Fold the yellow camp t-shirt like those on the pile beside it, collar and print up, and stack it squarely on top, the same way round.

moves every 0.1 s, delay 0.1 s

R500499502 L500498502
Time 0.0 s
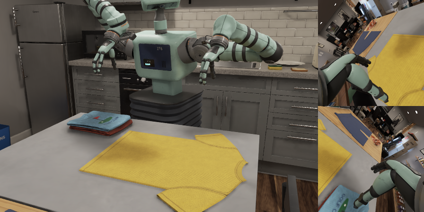C516 R442542519500600500446500416081t513490603i518589604m503590605e414466594 L538545484500600500553500585081t513510603i518411604m503410605e612527538

B501505506
B504517521
R502498499 B507531538
B508542550
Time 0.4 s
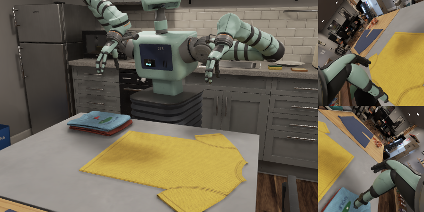C516 R452542512501600499452500412081t513490603i518589604m503590605e421466583 L549544483501600500548500588081t513510603i518411604m503410605e622527539

B508545554
B508541549
B506530536
B503514518
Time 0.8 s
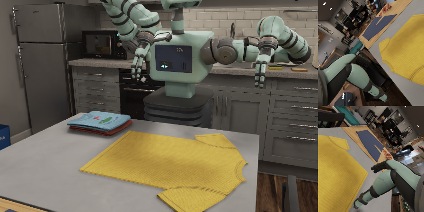C516 R486542491499600501465500406081t513490603i518589604m503590605e440466560 L587547477499600501535500594081t513510603i518411604m503410605e645527545

hold
hold
hold
hold
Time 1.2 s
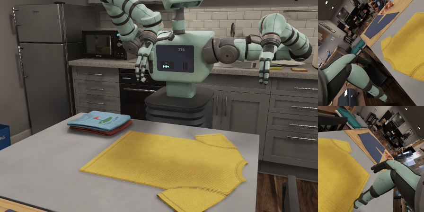C516 R483542493501600500465500406081t513490603i518589604m503590605e441466559 L584544480501600500535500594081t513510603i518411604m503410605e646526546

L507502497
hold
hold
hold
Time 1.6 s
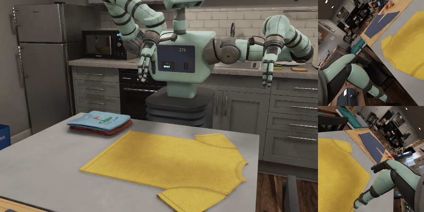C516 R486542492500600500465500406081t513490603i518589604m503590605e441466559 L586546478500600500534500594081t513510603i518411604m503410605e646527546

hold
hold
R502500501500500499500
R505502504502501496500
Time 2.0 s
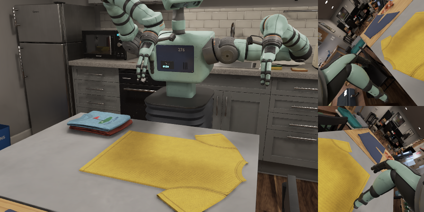C516 R485542492501600500465500406081t513490603i518589604m503590605e441466559 L585545478500600500534500594081t513510603i518411604m503410605e646527546

R508506508505503491500e496504497
R512509512507505486500e495506496
R518511516509506481500e491509495
R524512519512509476500e488512494
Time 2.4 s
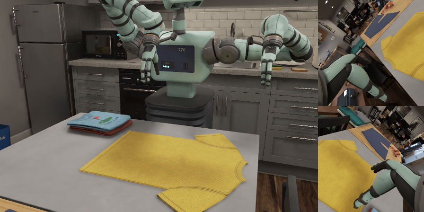C516 R492546497521597510461518410081t513490603i518589604m503590605e438468558 L585545479500600500534500594081t513510603i518411604m503410605e646527546

R529510521515512471500e485514493
R533505522518515466500e483517493
R535497521520519463500e481519493
R535490518523523460500e479523493
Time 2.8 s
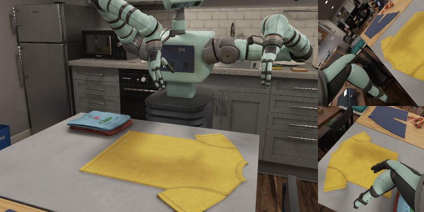C516 R507548506567571522461559430081t513490603i518589604m503590605e432475555 L586545478500600500534500594081t513510603i518411604m503410605e646527546

R533481513526526458500e478525494
R527474505529530456500e477528495
R519468495532534456500e475529497
R508467485536537456500e474531499
